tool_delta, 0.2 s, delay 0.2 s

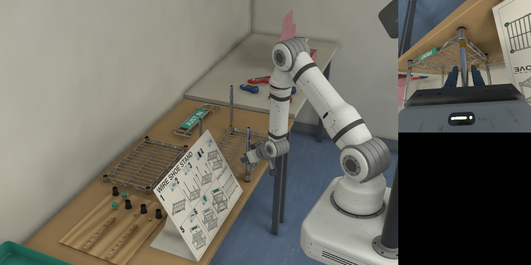R 159 1084 1610, -42 65 64, -83 0 -56, 31. Base. Camera 1196, -2 51 86, 100 3 0

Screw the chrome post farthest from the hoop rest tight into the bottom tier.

R448499456500521500500 B500500500
